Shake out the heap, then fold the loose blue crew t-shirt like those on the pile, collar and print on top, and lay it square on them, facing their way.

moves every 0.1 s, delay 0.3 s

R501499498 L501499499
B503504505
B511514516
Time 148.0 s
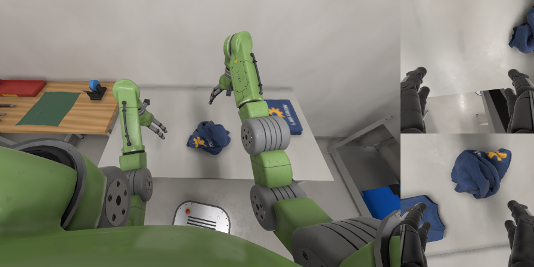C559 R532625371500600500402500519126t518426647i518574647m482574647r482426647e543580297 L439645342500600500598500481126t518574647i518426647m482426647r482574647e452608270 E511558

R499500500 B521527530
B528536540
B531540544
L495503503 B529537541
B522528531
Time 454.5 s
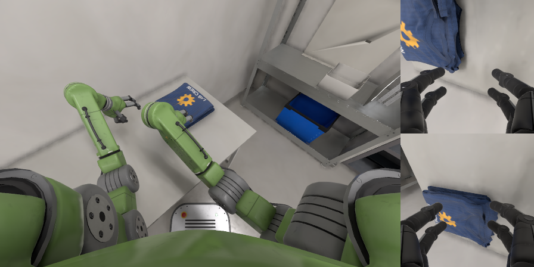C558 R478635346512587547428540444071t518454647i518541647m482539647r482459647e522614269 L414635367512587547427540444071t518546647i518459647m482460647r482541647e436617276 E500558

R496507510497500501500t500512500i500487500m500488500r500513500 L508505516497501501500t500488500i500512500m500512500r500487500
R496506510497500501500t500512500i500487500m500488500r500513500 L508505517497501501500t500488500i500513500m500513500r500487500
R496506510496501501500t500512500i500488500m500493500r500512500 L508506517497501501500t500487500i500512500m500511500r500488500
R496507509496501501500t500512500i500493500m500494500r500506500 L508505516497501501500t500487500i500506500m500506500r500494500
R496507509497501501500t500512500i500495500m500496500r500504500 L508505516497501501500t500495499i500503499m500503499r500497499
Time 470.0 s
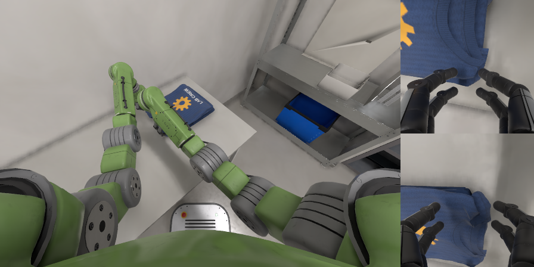C559 R462652357506597522425519437096t519444647i518556647m482555647r482445647e511607287 L423650393508596525425522437044t519530646i518471647m482471647r482529647e437606303 E500558

R523485496502500502500t500497500i500504500 L495485476503498501500t500518500i500481500m500482499r500518500
R524485496502500503500 L495486474503498501500t500515501i500482500m500482500r500518500
R525486496502500503500 L495487473504498501500t500519500i500482500m500482500r500518500
R527486496502500503500 L496487472504498501500t500512500i500487500m500487500r500513500
R529487497502500503500 L496488471503498501500t500507499
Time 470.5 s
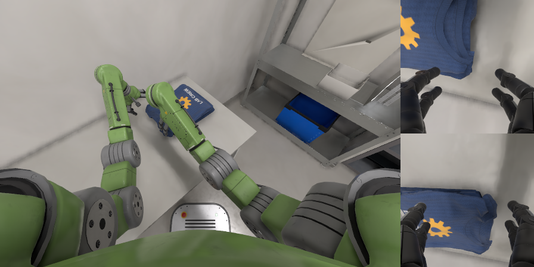C559 R472643355502596528424519438126t519426646i518574646m482574646r482426646e519610282 L420642382507594533427527438101t519558647i518442647m482442647r482558647e437611291 E500558

R530488497501500503500e519499491 L496489470503498501500i500498500r500502500e501504488
R532488498501500502500 L496490469503498502500
R533489497502500502500 L497491467504498502500
R535491497502500503500 L497492465504498501500
R536492497502500503500 L497492464504498501500
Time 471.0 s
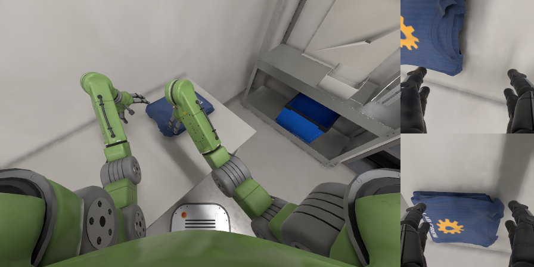C558 R486636354495595531423516438126t519426647i518574646m482574646r482426646e529612277 L417636367503592540429530437126t519574646i518426647m482426647r482574647e439617278 E500558

R538493498502500503500 L497494464503498501500
R539494498502500503500 L498495463503498501500
R541495499502500503500 L498496461503498501500
R541497498502500502500 L497498461503498501500
R535498498502500502500 L498499467503498501500
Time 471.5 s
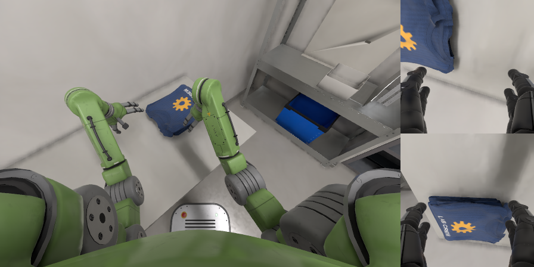C558 R505632353490593535422514439126t519426647i518574647m482574646r482426646e539615272 L414632350499588547430533436126t519574646i518426647m482426647r482574647e443621262 E500558

R525498499 L499500476
R514499500 L499500487
R504500500500500500500 L499501496500500500500
hold
R500500499 L500500499
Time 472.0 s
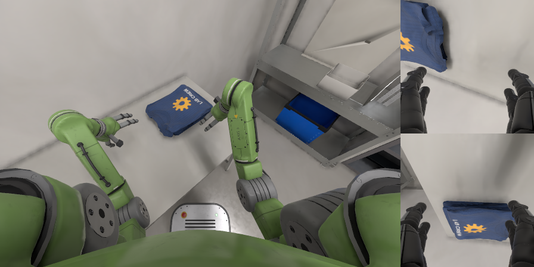C558 R522631354486592538422513439126t519426647i518574647m482574646r482426646e545617269 L413631334496586552431535436126t519574646i518426647m482426647r482574647e448624250 E500558

hold
hold
hold
L500500498
hold
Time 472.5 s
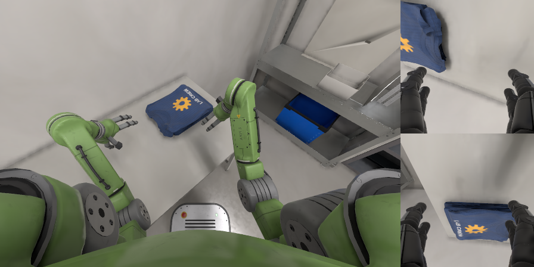C558 R522631353486592537422513439126t519426647i518574647m482574646r482426646e545618268 L413631333496586552431535436126t519574646i518426647m482426647r482574647e449624249 E500558

hold
R500499498
hold
R497500499t500506500i500494500m500493500r500507500 L500500502t500493501i500506500m500505500r500494500
R491500500500500499500t500511500i500488500m500488500r500512500 L500501507500501499500t500488501i500511500m500511500r500489500
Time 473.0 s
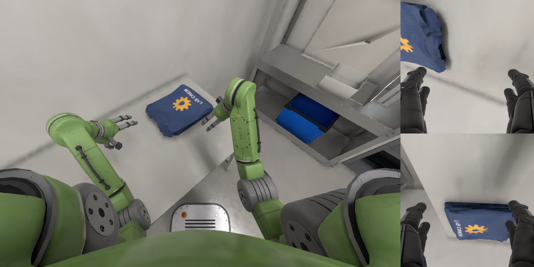C558 R522631353486592537422513439126t519426647i518574647m482574646r482426646e545618268 L413631333496586552431535436126t519574646i518426647m482426647r482574647e449624249 E500558

R483501500500500497500t500511500i500488500m500488500r500512500 L499502514499502498500t500488500i500511499m500510499r500489499
R475502500500501496500t500509500i500489500m500488500r500512500 L498503520499502497500t500492499i500510499m500510499r500490499
R471503500500501496500t500506500i500489500m500488500r500512500 L498505523499502497500t500495499i500511499m500510499r500489499
R469503499500501497500t500505500i500489500m500488500r500512500 L498506524500503496500t500496500i500512500m500512500r500488500
R470504499500501497500t500505500i500489500m500488500r500512500 L499506524500503496500t500495500i500512500m500512500r500487500
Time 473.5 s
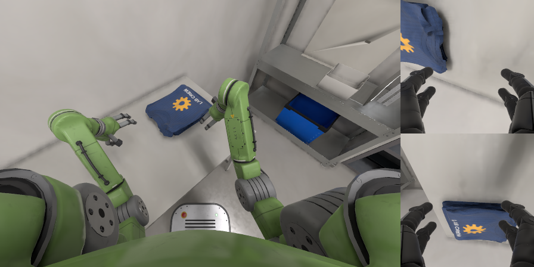C558 R515632354489592537422516439105t519439647i518560647m482560647r482440647e542617270 L412633339500586550431536437105t519560647i518439647m482439647r482561647e446623254 E500558

R471505499500501496500t500507500i500489500m500489500r500511500 L500506523500503497500t500493500i500512500m500512500r500488500
R472505500501500496500t500508500i500496500m500495500r500505500 L500506523500503497500t500492500i500505500m500505500r500495500
R472506500501500496500t500509500i500496500m500496500r500504500 L500507523500503497500t500491500i500505500m500505500r500495500
R472506500500501497500t500509500i500496500 L501507523500502496500t500491500m500504500
R472507499500501497500t500501500i500493500m500493500r500507500 L501507523499502496500t500499500i500507500m500507500r500493500
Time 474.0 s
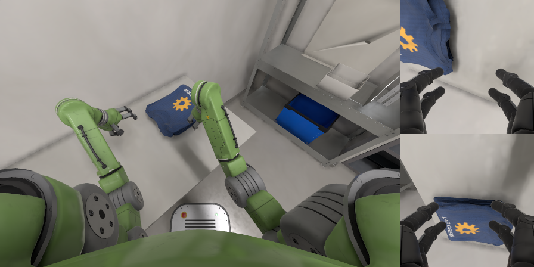C558 R500634354497593537423522440080t519449647i518545647m482543647r482457647e535616273 L412636352508587549430540441079t519551647i518456646m482455646r482544646e440621264 E500558

R473508499500501496500t500511498i500477496m500477496r500523496 L502507523500503497500t500489499i500523497m500523497r500478497
R473508499501501496500t500502500i500499500m500501500r500499500 L503508522500503497500t500498500i500500501m500499500r500501500
R473508499501500497500t500502500m500507501r500493501 L503508522500503497500t500498500i500494501m500494501
R473508499500500497500i500511501 L503508522500502497500m500489501r500511501
R474508499501501496500 L503508522500502497500
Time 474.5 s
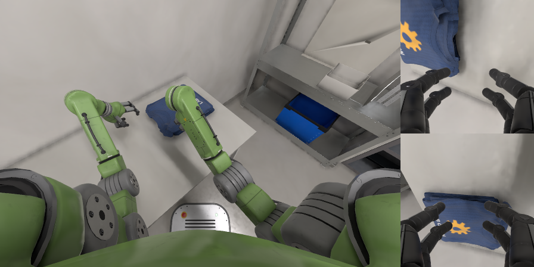C558 R485639354505593538423528442053t519461646i518530645m482529645r482471645e525614276 L413641364517587547430544443053t519539646i518470646m482470646r482530645e436619274 E500558

R474509499501501496500 L504509522499502497500
R475511499501500497500 L504510521499502498500
R475512499502500497500 L505510521499501498500
R475514499502501496500 L505511521499501497500
R475515499501501496500 L506511521499501497500
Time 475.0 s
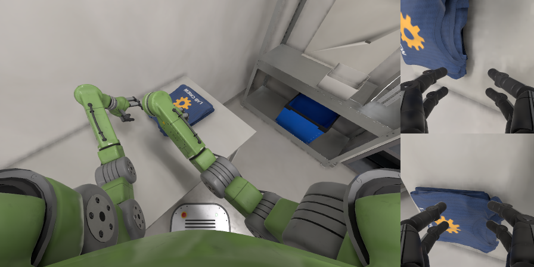C558 R471644354512592538425534443066t519459647i518541646m482541647r482459647e515612279 L414646377524587544430547445065t519541647i518460647m482459647r482541646e433616283 E500558

R476515499501500497500 L506512521499502498500
R476516499502500497500 L507512521499502498500
R479515498502501497500 L506511519499501498500
R484512498501501498500 L505508514
R491507498500500499500 L504504508501500499500
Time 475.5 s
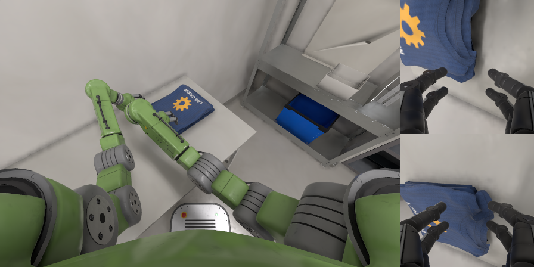C558 R459651354519590540427540445066t519459647i518541646m482541647r482459647e507610281 L417652387529587541431548446065t519541647i518460647m482459647r482541646e431613291 E500558

R497502499 L503501502
L502500499500500500500
L501499498
hold
hold
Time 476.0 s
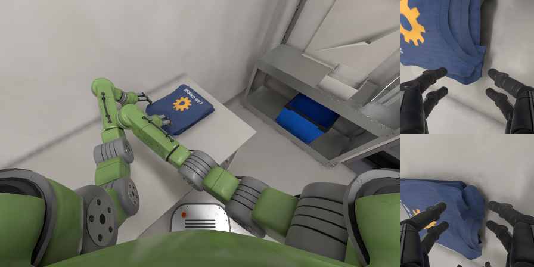C558 R453656354523589540428543446066t519459647i518541646m482541647r482459647e500607282 L419656393531586540432550446065t519541647i518460647m482459647r482541646e430611297 E500558

hold
R501499500 L501499500
L501499500
hold
hold
hold
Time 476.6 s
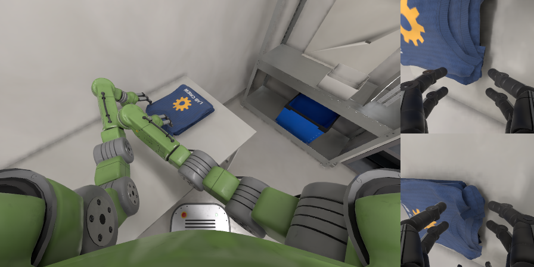C558 R453656354522589540428543446066t519459647i518541646m482541647r482459647e500607282 L419656393531586540432550446065t519541647i518460647m482459647r482541646e430611297 E500558

R501502499t500496500i500504500m500504500r500496500 L501501499
R501505499501500500500 L502505498
R502508499 L502509498
R502511499 L503511498
R502512499 L503512498e501508499
R502512499e499503501 L503512499
R502512500e500501501 L503511500
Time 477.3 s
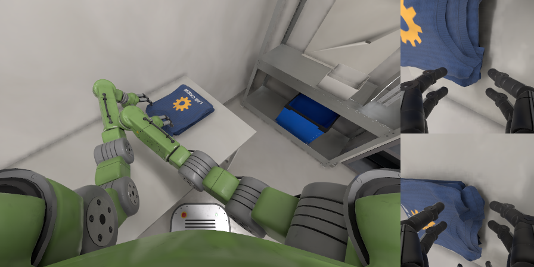C558 R453658354523588541428543446072t519456647i518544646m482544647r482456647e500608282 L419658393531586540432550446065t519541647i518460647m482459647r482541646e430612297 E500558

R502511501e501500501 L503510500
R504512500e501502501 L504512500
R504511501 L504510501
R504509501 L504508501
R503506501 L503505500
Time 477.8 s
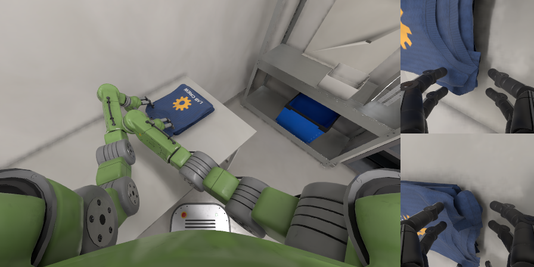C558 R454665355523588541428544446073t519455647i518545646m482544647r482455647e501609282 L420665393531586540432550446065t519541647i518460647m482459647r482541646e430614297 E500558

R502503500 L502501500
L502500499
hold
Li500499499
Rt500499500
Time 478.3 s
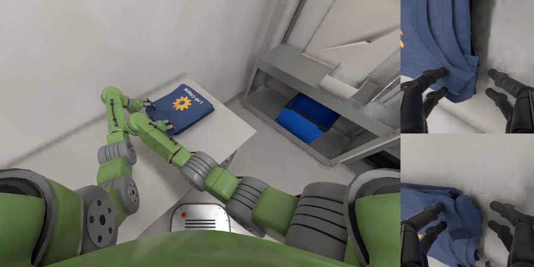C558 R455669356523588541428544446073t519455647i518545646m482544647r482455647e501610282 L421668394531586540432550446065t519541647i518460647m482459647r482541646e431614297 E500558

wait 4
Rt500505500i500494500m500495500r500505500 L502500499t500494500i500506500m500506500r500494500
R501500499t500511500i500489500m500489500r500511500 Lt500489500i500511500m500511500r500489500
Rt500512500i500488500m500489500r500512500 L501501499t500488500i500512500m500512500r500488500
Rt500512500i500488500m500488500r500512500 Lt500490500i500512500m500512500r500489500
R501499499t500512500i500489500m500489500r500512500 Lt500495500i500510500m500505500r500495500
Rt500508499i500491499m500490498r500510498 Lt500501500i500499500m500505500r500496500
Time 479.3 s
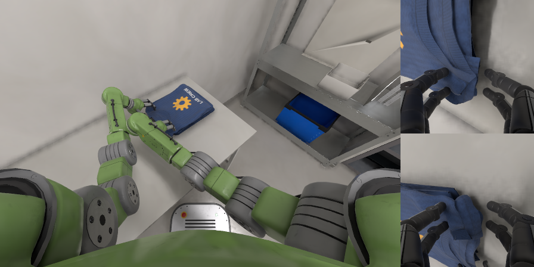C558 R454669356523588541428544446057t519463647i518536646m482536647r482464647e501610282 L421669394531586540432550446050t519531647i518465646m482467647r482532647e431615297 E500558

R500499499t500522493i500473491m500472490r500528490 Lt500494498i500507498m500507498r500494498
Rt500533486i500459480m500459479r500542479 Lt500483495i500522494m500521493r500480494
Rt500533486i500462479m500461479r500539479 L501500499t500472489i500538486m500535484r500467485
R501500499t500517494i500482492m500478490r500524489 L501498499t500466485i500545479m500539479r500463479
R501499499t499509498i500492499m500486496r500516495 L502499499500500501500t500505502i500497503m500484506r500517506
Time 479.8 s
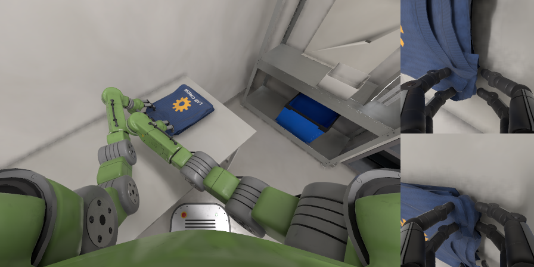C558 R454668356523588541428544446017t519479644i518513642m482513642r482486642e501610283 L421669394532586540432550446045t518528647i518467646m482475646r482523645e430615298 E500558

R501498499t499504501i500498502m500493500r500509499 Lt500515506i500486508m500479508r500521508
Rt500502501i500500502m500496500r500506499 L502502498t500519507i500482508m500476508r500524508
R501499500t500501501i500502503m500498501r500504500 Lt500508502i500485505m500490502r500510502
Rt500500501i500503502m500499501r500503500 Lt500500499i500489502m500500499r500500499
Ri500503502m500499501r500502501 Lt500497499m500504499r500496499
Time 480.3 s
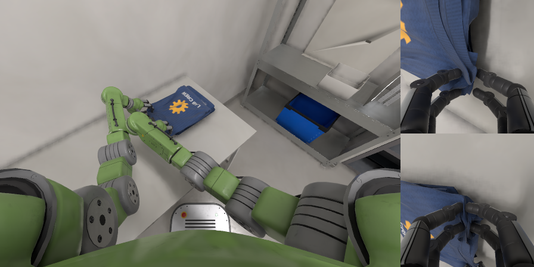C558 R454668356523588541428544446001t519488644i518505642m482509643r482489644e501610283 L421668394531586540432550447032t518526647i518478646m482475647r482525647e431614298 E500558

Rt500499501m500499501r500501501
Ri500502502m500500501r500500501 Li500499501
Li500501500
Li500502500
Ri500501500 Li500503500
Ri500500499 Lt500498500i500503499m500502500r500498500
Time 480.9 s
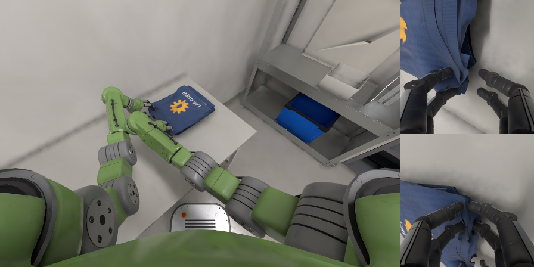C558 R454667356523588541428543446007t519488645i518511646m482512646r482489646e501610282 L421668394531586540432550446039t518525647i518470648m482475647r482525647e431615297 E500558

Rt500508497i500488494m500486494r500512495 L501498499t500494500i500509499m500505500r500494500
Rt500518491i500473485m500472484r500527485 L501498500m500505500
Rt500526484i500464474m500461472r500538473 L502498500t500494500i500508499m500505500r500494500
Rt500526484i500465475m500461472r500539473 Lt500494500i500508499m500505500r500494500
Rr500538473 L502498500t500499500i500508499m500505500r500494500
Rm500462473e499498501 Lm500506500r500494500e500503502
L502498500i500507499m500506500r500494500
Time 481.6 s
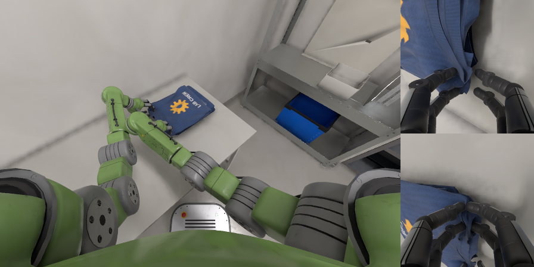C558 R454668356523588541428544446000t519491644i518506643m482509645r482491644e501610282 L421667394531586540432549446026t518519647i518477648m482482647r482517647e431614297 E500558

L502498500i500507499m500506500r500494500
L502498500m500506500r500494500
L502498500i500507500m500506500r500494500
Li500507499m500506499r500494499
Li500508499m500506499r500493499
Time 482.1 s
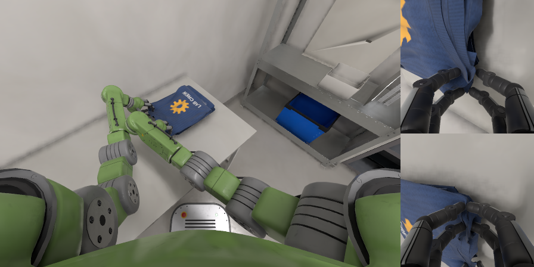C558 R454667356523588541428544446000t519491644i518506643m482509645r482491644e501609282 L422666395531586540432550446023t518521648i518483647m482489647r482510647e431615297 E500558

Li500508499m500507499
Li500508499
Lt500491497i500510496m500508496r500490495
Lt500488496i500513494m500513494r500486493
Lt500489496i500514493m500513493r500485492
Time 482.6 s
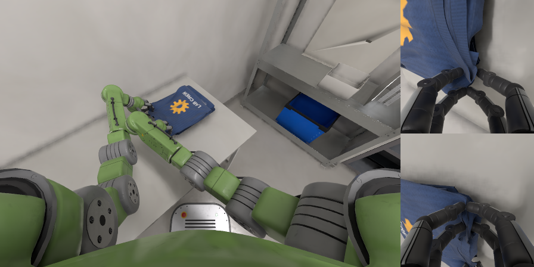C558 R454667356523588541428544446000t519491644i518506643m482509645r482491644e501609283 L422666395531586540432550447018t518521648i518487648m482493648r482506648e431615298 E500558

Lt501490496i500513494m500515492r500484492
Lt501490496i500513494m500516492r500483491
Lt501489496i500513494m500517491r500482491
Lt500488496i500514494m500518491r500480490
Lt500487495i500515493m500520490r500479489
Lt500486495i500516493m500521489r500478488
Lt501486494i500517492m500522488r500477487
R501499500 L502500500t501485493i500517491m500523487r500476486
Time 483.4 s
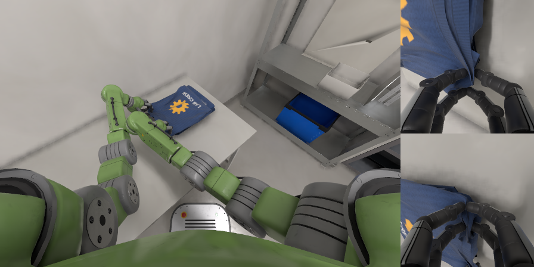C558 R454667356523588541428544446000t519490644i518506643m482509645r482491644e501609283 L422666395531586540431549447007t518516647i518494645m482494647r482504647e431614298 E500558

R502497500 L503499500t501484493i500518490m500524486r500475485
R503494501501500499500 L504496501501500499500t501483493i500519490m500526486r500473485
R504490501 L504493500m500526485r500473484
R504487501501500498500t500526484 L504490501501499499500t500485493i500520489m500527484r500472483
R504487501501500498500 L504488501501499499500t500484493i500521488m500529483r500471482
R504488501502500498500 L503488501502499499500t500486494i500519490m500526485r500473484
R505487501502500498500 L503488501t500488495i500517492m500524487r500476486
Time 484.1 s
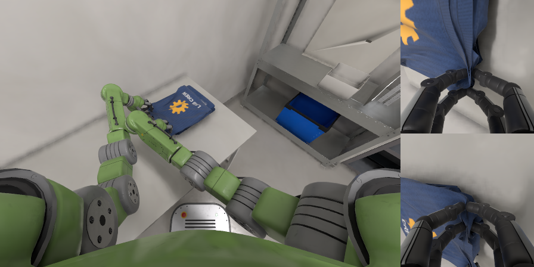C558 R455664356523588542428545446000t519490644i518506643m482509645r482491644e502608282 L423663395532586541432551447003t518513645i518495644m482494647r482504647e432614298 E500558

R505487501501500497500 L503488501501500499500
R504487502 L504488502501500499500i500517491r500475486
R504488501501500498500 L503489502
R504491501 L503491501501500500500
R503494500501500499500 L503493500501500500500
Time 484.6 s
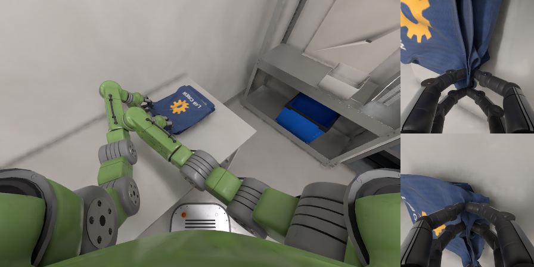C558 R457658357527586544430549447000t518490644i518505643m482509645r482491644e501607282 L424658396533584543433553447003t518513646i518495645m482494647r482504647e432613298 E500558

hold
L501498499
hold
hold
hold
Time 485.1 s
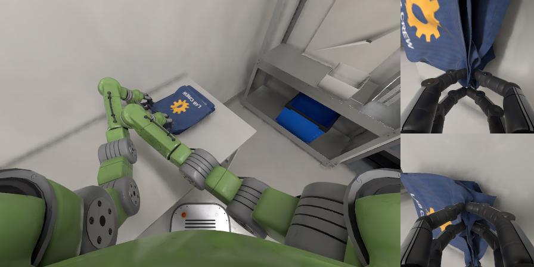C558 R458655358529585545431551448000t518490644i518505643m482509645r482491644e501605283 L425655397533584544434554448003t518514646i518495645m482494647r482504647e432612298 E500558

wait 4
R500500498 L499500498
R499502497500500501500 L497502497
R498504496499500502500 L495504495499501500500
R497506496499500503500 L494505494
R497507496499500503500 L494506494499501501500
R498508496499500502500 L495507494498501501500
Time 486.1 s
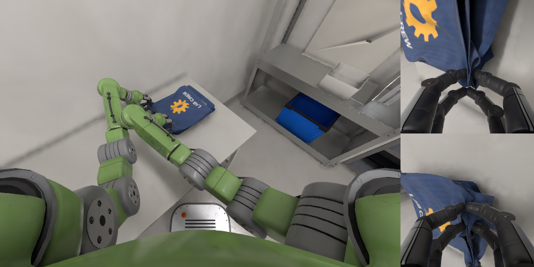C558 R457655358528585545431550448000t518490644i518505643m482509645r482491644e501605282 L424656397533584544434554448003t518514646i518495645m482494647r482504647e432612298 E500558

R498508496499500502500 L495507495
R498509496499500502500 L495508496499500501500
R498510497499500502500 L496508495
R498510497498500502500 L497508495
R499507497 L497507496500500501500t500487494
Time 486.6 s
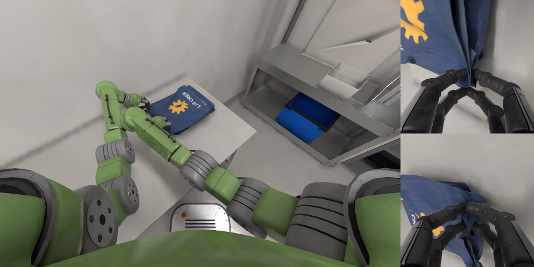C558 R455660356524587542429546447000t518490644i518505643m482509645r482491644e501607282 L420660394533585541432552447003t518514646i518495645m482494647r482504647e430613297 E500558

R500505498 L498505497
R500503498
Lt500485493i500519489m500526485r500473484
Lt500482491i500523486m500530481r500469480
Lt500479490i500527483m500534478r500465477
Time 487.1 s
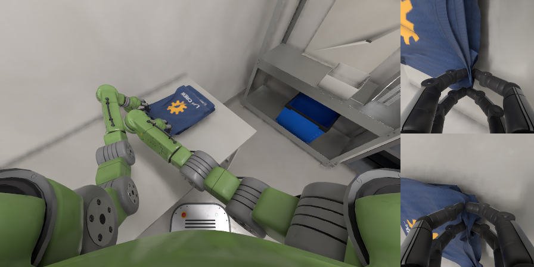C558 R454665355523588541428544446000t518490644i518505643m482509645r482491644e501608282 L419664393532585541432551447003t518514646i518495645m482494647r482504647e430614296 E500558

Lt500476487i500530479m500538473r500462472
Rt500520488i500473483m500469480r500531480 Lt500482490i500524485m500530480r500470479
Rt500502498i500496497m500492495r500508495 Lt500498497i500502496m500506493r500495493
Rt500483501i500520503m500516501r500484501 Lt500514500i500480501m500481499r500521499
Rt500479502i500527504m500522502r500478502 L501499499500500501500t500518501i500474502m500475500r500527500
Rt500480503i500526504m500525503r500475503 Lt500518502i500473503m500477502r500524502
Rt500492501i500513501m500513501r500487501 Lt500507501i500487502
Ri500504500m500504500r500496500 Li500496500
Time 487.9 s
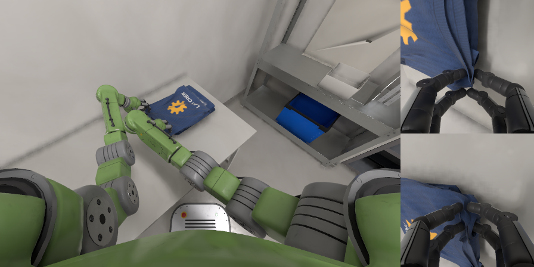C558 R454665355523588541428544446026t518477645i518519645m482520645r482480645e501608282 L419664393532586541432550447028t518524646i518481645m482482646r482518646e430614296 E500558

Rm500499500r500501500 Li500501500
hold
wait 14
R499498498499500501500 L499498497499500500500
R496497496499499502500 L496497495499499501500
R494495493498499503500 L493495493499499501500
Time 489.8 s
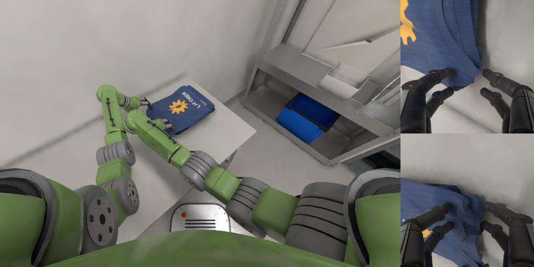C558 R454665355523588541428544446047t518469646i518532647m482531647r482469647e501608282 L419664393532586541432550447047t518532647i518469646m482469646r482531647e430614296 E500558

R492495491497499504500 L492494491498499502500
R492493492496498505500 L493493492496499503500
R494493494495497505500 L493493493495498505500
R495493495494497505500 L494493495494497506500
R495493496493496505500 L495493495493496507500
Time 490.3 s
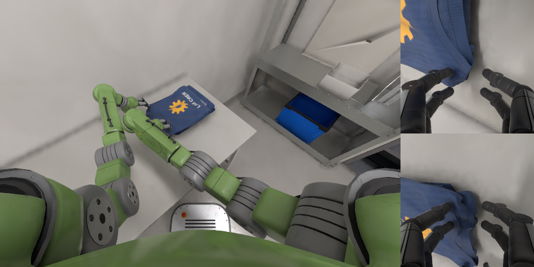C558 R451663353518591538427538443047t518469646i518532647m482531647r482469647e501608282 L416662390529588539431547445047t518532647i518469646m482469646r482531647e429614296 E500558

R495493496493496506500 L495492495493496508500
R495492496493496506500 L494492495493496508500
R495491497493496506500 L495491495492496508500
R494491498493495506500 L495491496492496508500
R495491498493495506500 L495491496492496508500
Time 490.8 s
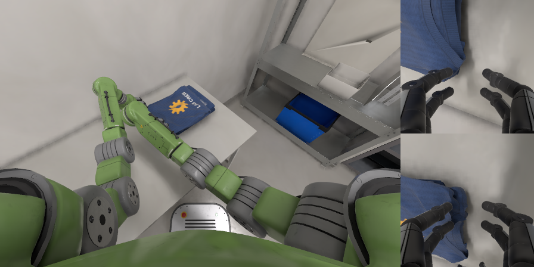C558 R447660350506596527428522434047t518469646i518532647m482531647r482469647e502606284 L411659387515595529430531435047t518532647i518469647m482469646r482531647e431610298 E500558

R495491499494496505500 L496491496493496508500
R495490499494496505500 L497490496493496508500
R496490499493495506500 L496490496492496508500
R497489501493496506500 L497490497492496508500
R497490501493496506500 L498491498493496508500
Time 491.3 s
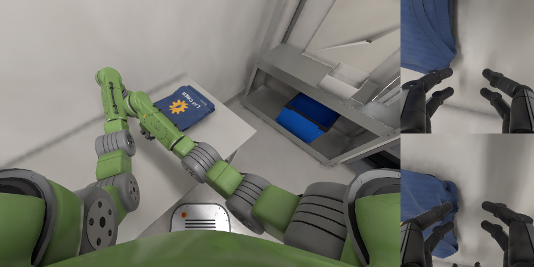C559 R443655349495599515432507427047t518469646i518532647m482531647r482469647e503603288 L408655385500599516433511427047t518532647i518469647m482469646r482531647e433605303 E500558

R497489502493496506500 L498490498493495508500
R498490503493495506500 L499490498493496507500
R498491502495496505500 L499491498494497506500
R499492502496498503500 L500493498496497505500
R500496500498499502500 L501495498498498503500
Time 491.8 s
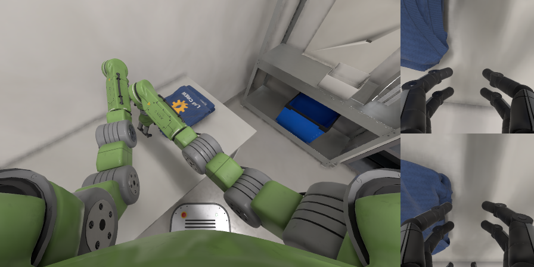C559 R440651350484599503438492422047t518469646i518532647m482531647r482469647e503599292 L406651384486599503438494422047t518532647i518469647m482469646r482531647e435599307 E500558

Le499504506
Le498505505
L501499499
Le499502504
hold
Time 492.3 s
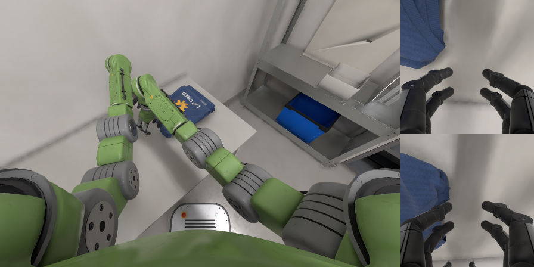C559 R439648351480598497441486421047t518469646i518532647m482531647r482469647e504596295 L405649384481598497441486420047t518532647i518469647m482469646r482531647e436596311 E500558

hold
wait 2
R502499498
L501499497
hold
R501499498
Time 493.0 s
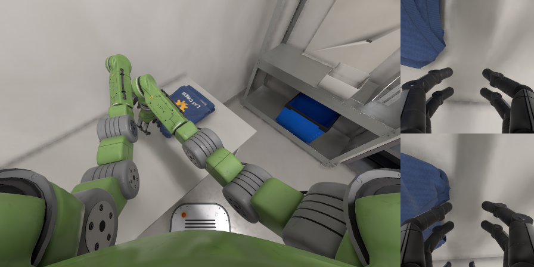C559 R439648351480598497441486421047t518469646i518532647m482531647r482469647e504596295 L405649384481598497441486420047t518532647i518469647m482469646r482531647e436597311 E500558

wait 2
B502498499
B509492495
B518483490
B527474485
B535466481
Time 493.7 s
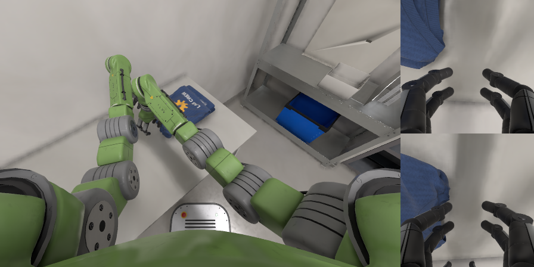C558 R440648351480598498441486421047t518469646i518532647m482531647r482469647e505597297 L405649384481598497441487420047t518532647i518469647m482469646r482531647e437597312 E500558

B542460478
B546456476
B547455474
B546455474
L499498497500500500500 B544457476
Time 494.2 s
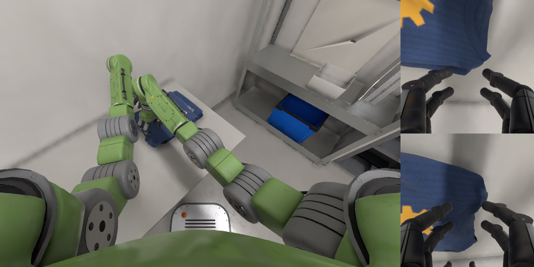C558 R440649351480598497441486421047t518469646i518532647m482531647r482469647e508597298 L406649384481598497441486420047t518532647i518469647m482469646r482531647e440597314 E500558

B540461478
B534468481
B526475485
B517484491
B508493496
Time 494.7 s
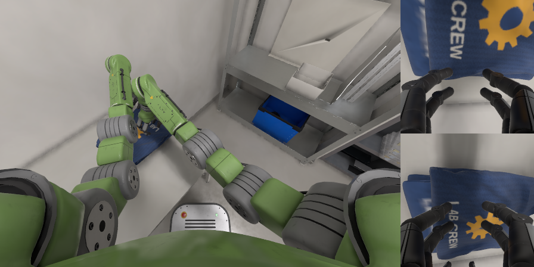C559 R439648350480598497441486421047t518469646i518532647m482531647r482469647e505597296 L404649383481598497441486421047t518532647i518469647m482469646r482531647e437597312 E500558

hold
hold
hold
hold
hold
